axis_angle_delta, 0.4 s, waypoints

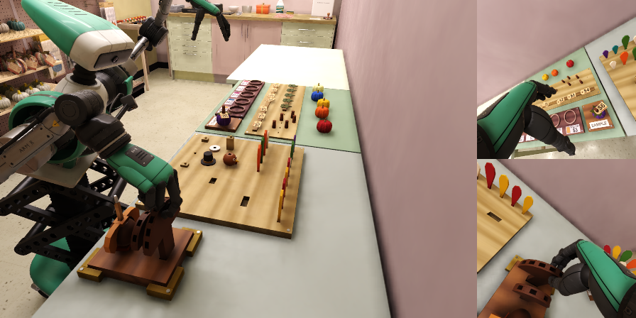R 466 -516 126, 1 -1 -100, 96 -27 1, 10, tips 14 34 124, 23 59 125, 6 59 125, -10 43 56, -22 42 51. L 518 197 312, 0 0 -100, -100 0 0, 96, tips 15 12 123, 21 -106 124, 4 -106 125, -13 -107 122, -28 -104 102. Base. Camera 600 -956 502, 2 86 -52, 100 -1 2

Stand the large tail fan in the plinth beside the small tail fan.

right position: 0.0 0.0 -1.3; rotation: 0.28 0.96 0.03 0.4; gripper: 0.0; thumb: 0.3 1.9 -0.7; index: -0.1 -0.9 -0.3; middle: 0.0 -0.8 -0.3; ring: 0.0 -0.1 0.0; little: 0.1 0.0 0.0
left position: 0.1 -0.2 0.0
base: 0.0 -0.1 0.0
